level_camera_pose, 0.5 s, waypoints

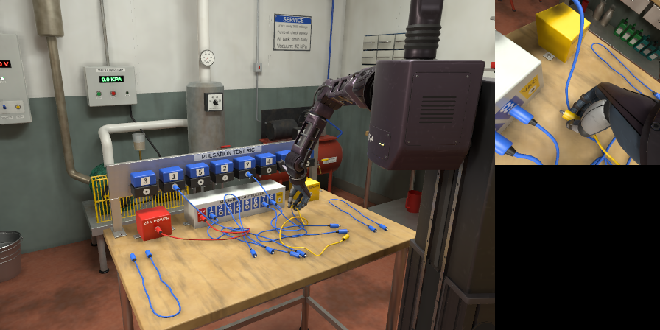R 177 546 1289, -41 91 -3, 80 37 46, 9, tips 13 27 105, 19 48 106, 4 48 106, -11 43 102, -23 43 92. Base. Camera 1414, 0 28 96, 100 0 0
R544637572459591497580537546009t500500500i500500500m500500500r500500500l500500500 B500500500

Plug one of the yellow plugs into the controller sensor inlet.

R539637583454589508580537547000t502519494i498490496m500494497r500499499l500501500
